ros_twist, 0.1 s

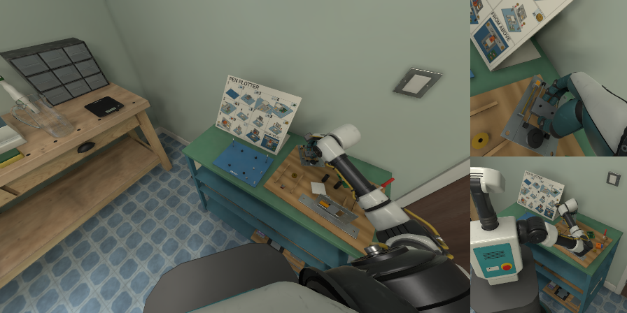R 467 -493 101, 0 -1 -100, 93 -37 0, 27, tips 15 26 124, 23 68 125, 6 68 124, -10 42 56, -22 42 51. Base. Head -15 48. Camera 81 -26 655, 62 -17 -76, -26 -97 0

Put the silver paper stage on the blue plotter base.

twist: {linear: {x: -0.017, y: 0.019, z: 0.037}, angular: {x: -0.04, y: 0.01, z: 0.68}}
gripper: {position: 0.012}
thumb: {thumb_x: 0.000, thumb_y: 0.000, thumb_z: 0.000}
index: {index_x: 0.000, index_y: 0.000, index_z: 0.000}
middle: {middle_x: 0.000, middle_y: 0.000, middle_z: 0.000}
ring: {ring_x: 0.000, ring_y: 0.000, ring_z: 0.000}
little: {little_x: 0.000, little_y: 0.000, little_z: 0.000}
cmd_vel: {linear: {x: 0.000, y: 0.000}, angular: {z: 0.00}}
head: {pan: 0.00, tilt: 0.00}
